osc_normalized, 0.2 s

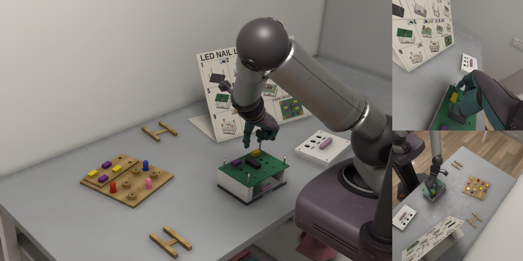R 461 -82 121, 20 -1 -98, -5 -100 0, 22, tips 15 21 124, 15 73 126, 6 43 74, -10 40 66, -21 39 60. Base. Camera -356 961 891, 62 -61 -49, -69 -73 3

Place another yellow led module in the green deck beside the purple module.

[0.157, 0.193, 0.004, -0.001, 0.001, 0.048, 0.54, 0.000, 0.000, 0.000, 0.000, 0.000, 0.000, 0.000, 0.000, 0.000, 0.000, 0.000, 0.000, 0.000, 0.000, 0.000, 0.000, 0.000, 0.000]
